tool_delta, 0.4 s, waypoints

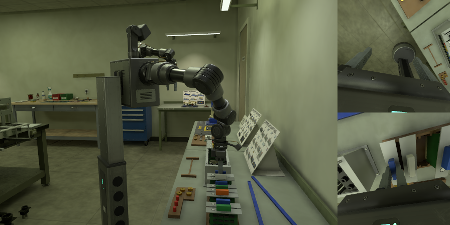R 243 479 1214, 0 100 0, -16 0 -99, 13. L 21 127 2139, 0 100 0, 49 0 -87, 110. Base. Camera 605, 0 15 99, 100 2 0

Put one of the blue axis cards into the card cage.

R500500467500500500487 L500500500 B500500500
